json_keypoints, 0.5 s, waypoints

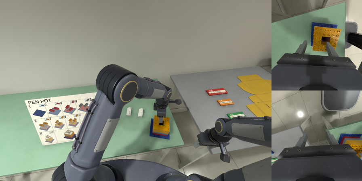R 278 -324 114, 0 0 -100, -5 100 0, 66. L 438 -112 109, -1 -12 -99, -100 6 0, 66. Base. Camera 51 6 759, 67 7 -74, 10 -99 0
{"right": {"points": [277.7, -324.5, 234.0, 280.1, -367.4, 113.9, 276.1, -281.1, 114.1]}, "left": {"points": [439.2, -98.3, 228.3, 394.9, -109.5, 109.2, 481.1, -114.9, 109.0]}, "base": [0.0, 0.0, 0.000]}

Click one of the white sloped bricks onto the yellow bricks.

{"right": {"points": [277.9, -323.9, 234.1, 280.3, -366.9, 114.0, 276.3, -280.6, 114.1]}, "left": {"points": [500.1, 80.0, 193.6, 456.8, 77.9, 73.7, 543.1, 78.9, 73.6]}, "base": [-0.1, 0.0, 0.000]}
